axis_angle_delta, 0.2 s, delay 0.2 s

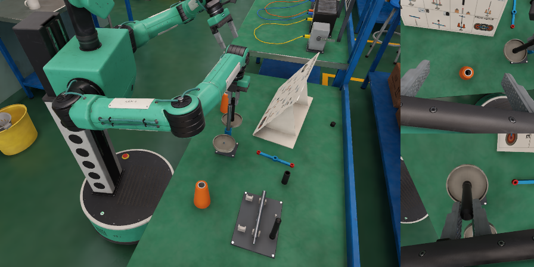R 597 20 217, 0 -1 -100, 97 -25 1, 16. L 562 248 371, 47 -21 -86, -42 -91 -1, 108. Base. Camera 581 -873 921, -10 70 -71, 99 12 -2

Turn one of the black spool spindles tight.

right position: 0.0 0.1 0.1; rotation: 0.00 0.00 -1.00 48.8; gripper: 0.0
left position: 0.0 0.0 0.0
base: 0.0 0.0 0.0
